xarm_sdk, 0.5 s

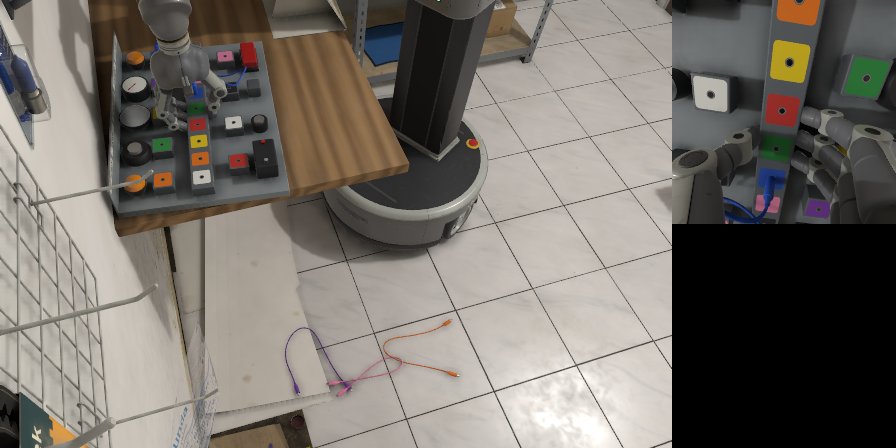R 752 -113 906, -2 1 -100, 84 -54 -2, 37, tips 0 -38 176, 30 25 176, 0 22 176, -30 19 175. Base. Camera 1261 702 1806, -45 -36 -82, -66 75 3
arm.set_servo_cartesian([751.6, -113.5, 905.8, -178.6, 0.2, 57.5])
arm.set_gripper_position(209)
arm.move_thumb(0.0, -38.5, 176.2)
arm.move_index(30.3, 25.2, 175.9)
arm.move_middle(0.0, 22.2, 175.9)
arm.move_ring(-30.3, 19.4, 174.7)
base.move(0.0, 0.0, 0.0)

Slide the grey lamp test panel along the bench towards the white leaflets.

arm.set_servo_cartesian([724.2, -138.8, 898.4, -177.5, 0.7, 60.2])
arm.set_gripper_position(124)
arm.move_thumb(0.0, 5.4, 158.0)
arm.move_index(30.3, 8.0, 170.8)
arm.move_middle(0.0, 7.0, 171.3)
arm.move_ring(-30.3, 8.2, 171.4)
base.move(0.4, 0.0, 0.1)
